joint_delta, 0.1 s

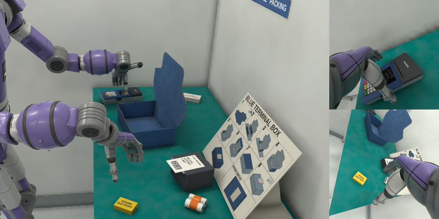R joints 22 60 8 78 86 -78 -75, 432 -491 1016, 21 -14 -97, 56 83 0, 88, tips 15 -4 125, 21 98 125, 4 99 125, -13 99 121. L joints 45 14 -10 61 -21 -97 100, 512 378 875, 8 3 -100, 19 -98 -2, 96, tips 15 19 120, 21 -111 121, 4 -112 122, -13 -113 118. Torso joints 530. Base. Camera 337 -1369 1646, 20 87 -45, 98 -19 6

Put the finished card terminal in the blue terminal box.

R500500499499500500500499t500500500i500500501m500500500r500500500 L501495500467497528514500t500499500i500500500m500500500r500501500
